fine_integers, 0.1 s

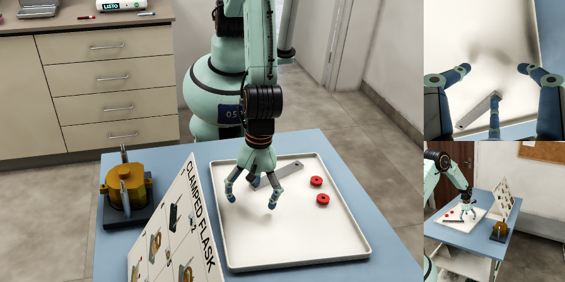R 512 -87 33, 6 -4 -100, -83 -56 -3, 92, tips 0 -54 146, 47 27 147, -46 27 147. Base. Camera 1155 -324 693, -79 17 -59, 21 98 -1
51182,-8664,3280,27682,-14758,1111,9183,0,-5449,14640,4665,2721,14662,-4600,2681,14674,0,0,0

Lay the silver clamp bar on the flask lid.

51288,-8721,4796,27682,-14753,1259,8883,0,-5393,14600,4669,2744,14646,-4217,2535,14726,-11,-4,0
